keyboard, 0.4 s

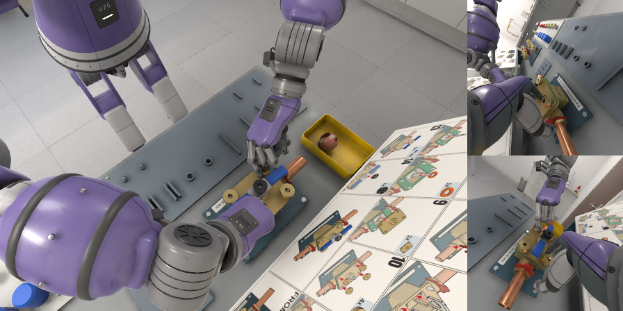R 8 505 122, 0 100 1, 73 -1 69, 38, tips 15 14 124, 17 90 125, 6 43 74, -10 40 66. L 74 505 265, 28 91 -30, 73 0 68, 38, tips 15 -15 124, 13 -91 125, 6 -44 74, -10 -40 66. Base. Camera 605, -2 88 48, 100 2 0

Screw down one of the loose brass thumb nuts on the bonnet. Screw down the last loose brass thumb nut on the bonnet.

R> d10 f1 s14 x10 index 0 -8 -1 L> a11 w14 x10 index 1 9 -1
